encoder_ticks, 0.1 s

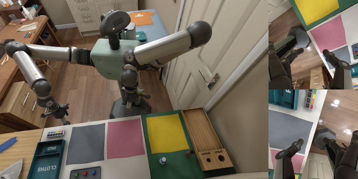R joints 139 48 -133 121 -71 24 -61, 456 -280 143, 1 0 -100, -81 -59 -1, 55, tips 0 -37 145, 23 103 129, 0 35 147, -23 103 129. L joints -20 144 59 132 -64 50 -13, 355 161 275, -1 1 -100, 97 -26 -1, 54, tips 0 37 145, 23 -103 129, 0 -35 147, -23 -103 129. Torso joints 628. Base. Camera 700 263 917, -56 -15 -81, -17 98 -6
3631,2594,533,3424,1240,2322,1353,55,0,-37,145,23,103,129,0,35,147,-23,103,129,1815,3690,2721,3545,1316,2618,1896,54,0,37,145,23,-103,129,0,-35,147,-23,-103,129,628,0,0,2048

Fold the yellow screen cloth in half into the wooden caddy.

3631,2593,533,3423,1240,2322,1354,55,0,-38,145,23,102,129,0,35,146,-23,102,129,1815,3690,2720,3545,1316,2617,1895,55,0,38,145,23,-103,129,0,-36,147,-23,-103,129,628,1,0,2051
